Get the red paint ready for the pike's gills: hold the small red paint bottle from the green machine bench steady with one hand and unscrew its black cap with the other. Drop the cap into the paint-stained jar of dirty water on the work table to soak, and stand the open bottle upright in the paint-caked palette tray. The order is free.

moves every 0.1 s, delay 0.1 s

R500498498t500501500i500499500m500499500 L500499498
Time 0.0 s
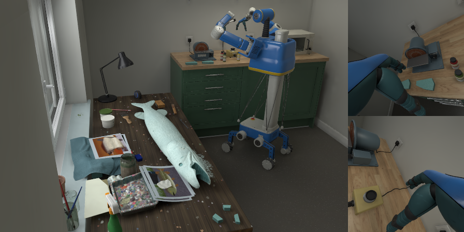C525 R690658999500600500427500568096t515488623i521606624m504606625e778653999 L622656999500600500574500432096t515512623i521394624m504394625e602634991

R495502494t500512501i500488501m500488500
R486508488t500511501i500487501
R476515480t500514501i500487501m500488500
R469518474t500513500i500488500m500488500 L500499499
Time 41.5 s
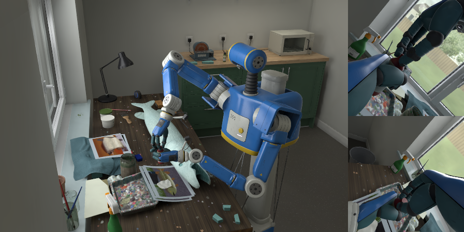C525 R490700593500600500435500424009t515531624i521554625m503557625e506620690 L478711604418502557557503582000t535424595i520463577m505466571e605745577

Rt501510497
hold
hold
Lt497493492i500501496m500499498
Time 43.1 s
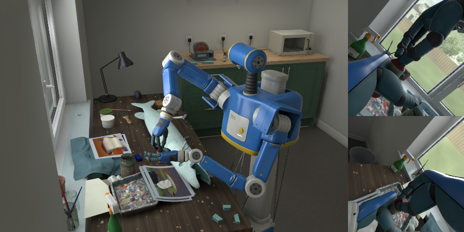C525 R490700593500600500435500424008t515532624i522552625m504558626e506620690 L478711604418502557557503582065t516493624i521413625m504414624e605745577

Li500499500
hold
Li500499500
hold
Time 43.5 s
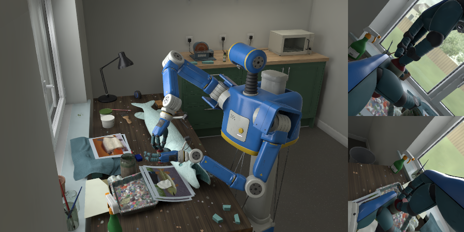C525 R490700593500600500435500424008t515532624i522552625m504558626e506620690 L478711604418502557557503582068t516495624i521412625m504412625e605745577

hold
hold
hold
R491499506 L510498495
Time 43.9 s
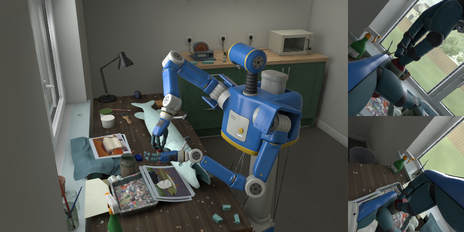C525 R490700593500600500435500424008t515532624i522552625m504558626e506620690 L478711604418502557557503582068t515495624i521412625m504412625e605745577

R480499511 L519498488
R466499507 L527497482
R459499497 L530494480e527498479
R454505485t501511497i499496498m501492496 L534491477e530495475
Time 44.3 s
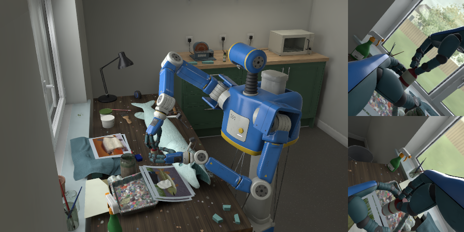C525 R480700596500600500435500424008t515532624i522552625m504558626e504623693 L486710599418502557557503582068t515495624i521412625m504412625e611745573

R456513477m501491496 L535489475e532493473
R466528479500500500500 L533487477e529491475
R479542486t501513496i499495498 L529486481e525490479
R490552493t501515496i499494498m500490496 L524487486e520491483
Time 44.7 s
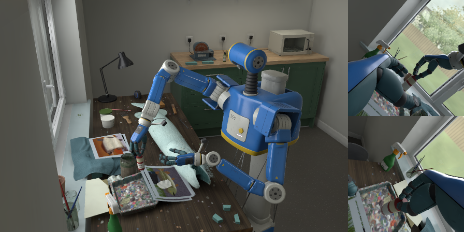C525 R463711588501600501435501424008t516532624i521552625m504558626e499635683 L500706588418502557557503582068t515495624i521412625m504412625e626741561

R496554498t501515495i499493497m500490495 L518489490e515493487
R500551500t501515495 L510493494e508496492
R501547501t500510497i499496498m501491496 Le502498497
R501538501
